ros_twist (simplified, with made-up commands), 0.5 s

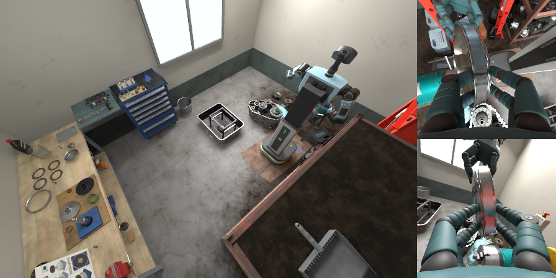R 354 -85 945, 20 98 2, 92 -19 35, 24, tips 19 -20 130, 19 21 131, -19 22 131, -19 -19 131. L 326 44 990, -20 -50 -84, -96 27 7, 0, tips 19 10 127, 19 -6 126, -19 -7 126, -19 8 127. Base. Camera -1518 -357 2365, 29 45 -84, 79 -60 -5

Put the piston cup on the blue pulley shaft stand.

right_twist: {linear: {x: -0.001, y: -0.016, z: 0.004}, angular: {x: 0.00, y: 0.00, z: 0.00}}
right_gripper: {position: 0.011}
right_thumb: {thumb_x: -0.001, thumb_y: -0.038, thumb_z: 0.017}
right_index: {index_x: 0.000, index_y: 0.063, index_z: 0.037}
right_middle: {middle_x: 0.000, middle_y: 0.065, middle_z: 0.039}
right_ring: {ring_x: 0.000, ring_y: -0.057, ring_z: 0.032}
left_twist: {linear: {x: 0.000, y: 0.000, z: 0.000}, angular: {x: 0.00, y: 0.00, z: 0.00}}
left_gripper: {position: 0.000}
left_thumb: {thumb_x: 0.000, thumb_y: -0.026, thumb_z: -0.023}
left_index: {index_x: 0.000, index_y: 0.038, index_z: -0.034}
left_middle: {middle_x: 0.000, middle_y: 0.038, middle_z: -0.034}
left_ring: {ring_x: -0.002, ring_y: -0.028, ring_z: -0.041}
cmd_vel: {linear: {x: 0.000, y: 0.000}, angular: {z: 0.000}}
